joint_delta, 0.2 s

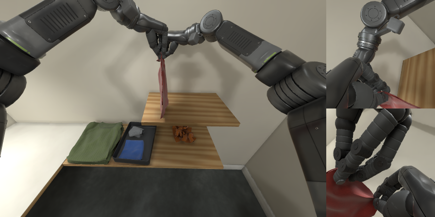R joints 112 20 -84 55 127 -46 -37, 635 4 612, 40 41 -82, 32 78 55, 0, tips 17 45 123, 21 58 126, 4 53 125, -13 49 121, -28 51 109. L joints 120 26 -81 74 107 -60 -8, 536 7 634, 33 -20 -92, -44 83 -34, 0, tips 14 -40 125, 24 -50 125, 4 -51 126, -12 -47 122, -27 -49 110. Torso joints 399. Base. Head 0 35. Camera 82 0 707, 81 0 -58, 0 -100 0

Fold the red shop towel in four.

R493501501505496508497500t500515494i499487495m500496498r500500500l500500500 L499497501493498500494500t504477491i496513495m500507497l500500500 B500500500
